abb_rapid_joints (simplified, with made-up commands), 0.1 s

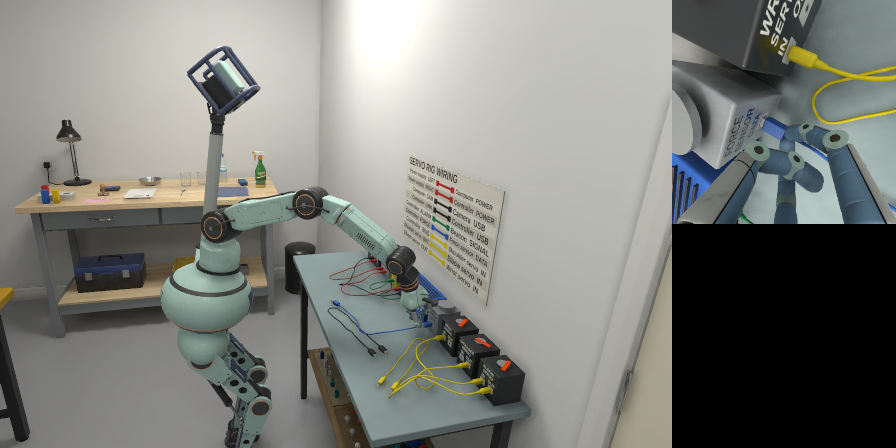R joints 37 58 57 -154 -42 -46, 601 -411 43, 39 -2 -92, -91 12 -39, 16, tips 0 28 101, 8 6 143, -6 8 142. Torso joints 266. Base. Camera -18 -1521 795, 25 91 -32, 97 -26 3
MoveAbsJ [37.4,57.5,56.8,-153.7,-42.4,-46.2], v10, fine, tool0;
g_MoveTo 15.9;
Set_thumb [0.0,28.2,101.1];
Set_index [8.0,5.8,143.2];
Set_middle [-5.9,7.8,142.0];
Set_torso [265.7];
Set_base [0.0,0.0,0.0];

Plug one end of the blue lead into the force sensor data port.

MoveAbsJ [37.3,58.8,54.4,-153.7,-43.1,-45.9], v100, fine, tool0;
g_MoveTo 12.8;
Set_index [-8.2,-2.1,133.0];
Set_middle [6.3,-2.6,133.1];
Set_base [0.1,0.0,0.0];
